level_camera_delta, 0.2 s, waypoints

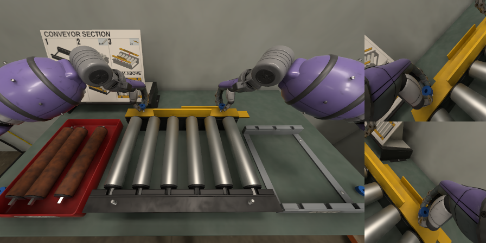R 164 319 386, 0 100 0, -35 0 94, 20, tips 15 29 124, 23 64 125, 6 64 125, -10 43 56. L -166 319 386, 0 100 0, -34 0 -94, 20, tips 15 -29 124, 24 -64 125, 6 -63 125, -10 -42 56. Base. Head 0 47. Camera 446, 0 73 68, 100 0 0

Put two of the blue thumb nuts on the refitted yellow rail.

R500508500500500500485t502518494i499491497m500492497r500500500 L500507500500500500485t502482494i499509498m499509497r500501500 B500500500
